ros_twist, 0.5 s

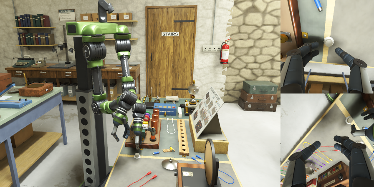R 359 -446 207, 2 2 -100, 47 88 3, 35, tips 0 -26 145, 12 25 147, -12 25 147. L 404 -299 88, 0 1 -100, 23 -97 -1, 42, tips 0 30 146, 12 -29 147, -12 -29 146. Base. Camera 845 -1455 801, -33 90 -29, 94 34 -1

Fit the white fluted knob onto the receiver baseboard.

right_twist: {linear: {x: 0.000, y: 0.001, z: 0.001}, angular: {x: 0.00, y: 0.00, z: 0.00}}
right_gripper: {position: 0.035}
right_thumb: {thumb_x: 0.000, thumb_y: 0.000, thumb_z: 0.000}
right_index: {index_x: 0.000, index_y: 0.000, index_z: 0.000}
right_middle: {middle_x: 0.000, middle_y: 0.000, middle_z: 0.000}
left_twist: {linear: {x: -0.002, y: -0.004, z: -0.042}, angular: {x: 0.00, y: 0.01, z: -0.01}}
left_gripper: {position: 0.042}
left_thumb: {thumb_x: 0.000, thumb_y: 0.000, thumb_z: 0.000}
left_index: {index_x: 0.000, index_y: 0.000, index_z: 0.000}
left_middle: {middle_x: 0.000, middle_y: 0.000, middle_z: 0.000}
cmd_vel: {linear: {x: 0.000, y: 0.000}, angular: {z: 0.000}}
